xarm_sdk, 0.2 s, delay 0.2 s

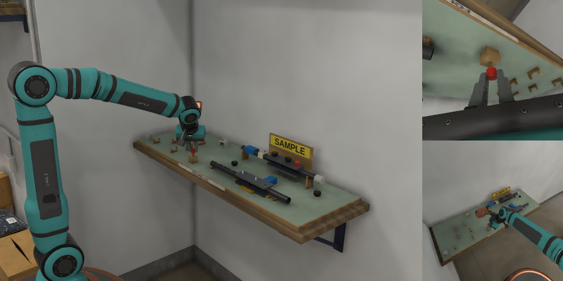R 629 -178 79, 46 20 -86, -40 92 0, 16. Camera -777 -1100 710, 81 48 -33, 51 -86 0
arm.set_servo_cartesian([629.5, -177.6, 79.3, 179.8, 30.4, -156.7])
arm.set_gripper_position(125)

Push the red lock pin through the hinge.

arm.set_servo_cartesian([616.1, -218.7, 139.5, 180.0, 30.3, -155.0])
arm.set_gripper_position(0)
